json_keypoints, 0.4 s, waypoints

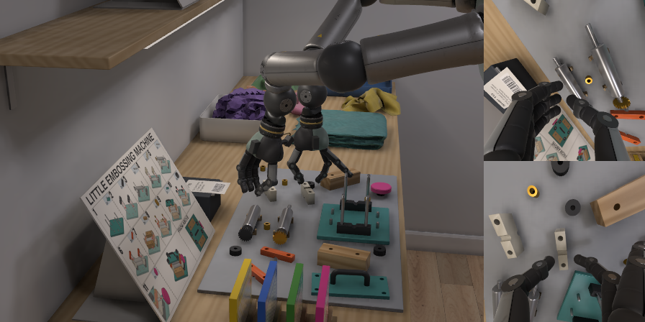R 514 -142 71, 0 0 -100, -93 -36 0, 30, tips 0 -25 145, 23 101 130, 0 23 146, -23 103 129. L 628 37 107, 25 0 -97, -80 57 -20, 7, tips 0 12 144, 23 -11 146, 0 -12 147, -23 -12 146. Base. Camera 337 1568 765, 19 -92 -35, -98 -21 -1
{"right": {"points": [514.4, -141.6, 191.2, 537.2, -133.0, 71.1, 490.7, -150.7, 71.3], "thumb": [0.0, -24.5, 144.9], "index": [23.0, 101.3, 130.4], "middle": [0.0, 22.9, 146.5], "ring": [-23.0, 103.1, 128.6]}, "left": {"points": [598.3, 37.1, 223.7, 617.1, 45.1, 104.7, 638.6, 29.7, 110.1], "thumb": [0.0, 12.4, 144.3], "index": [23.0, -11.3, 146.2], "middle": [0.0, -12.4, 146.7], "ring": [-23.0, -11.8, 146.4]}, "base": [0.0, 0.0, 0.000]}

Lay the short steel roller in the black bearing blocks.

{"right": {"points": [514.3, -141.6, 191.3, 537.3, -132.9, 71.2, 490.4, -150.8, 71.4], "thumb": [0.0, -25.3, 144.4], "index": [23.0, 103.1, 129.5], "middle": [0.0, 23.1, 146.5], "ring": [-23.0, 102.5, 128.3]}, "left": {"points": [599.0, 37.7, 215.5, 610.2, 50.1, 94.6, 646.7, 26.5, 103.7], "thumb": [0.0, 23.4, 144.7], "index": [23.0, -22.0, 146.5], "middle": [0.0, -21.6, 146.8], "ring": [-23.0, -21.2, 146.6]}, "base": [0.1, 0.1, 0.000]}
